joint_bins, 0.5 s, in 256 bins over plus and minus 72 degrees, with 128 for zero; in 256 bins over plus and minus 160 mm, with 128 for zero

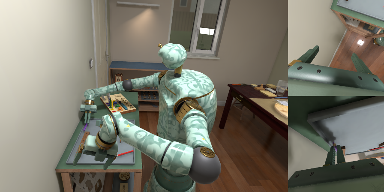R joints 75 32 -74 49 -86 82 -109, 623 -189 41, 4 69 -72, -100 4 -2, 8. L joints 122 80 -106 118 110 -85 -18, 486 372 220, 42 -9 -90, -90 -16 -41, 105. Torso joints 298. Base. Camera 367 873 735, -11 -90 -41, -99 10 6

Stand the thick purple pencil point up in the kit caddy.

138 147 120 153 114 130 118 19 128 128 128 128 128 128 128 244 128 128 128 128
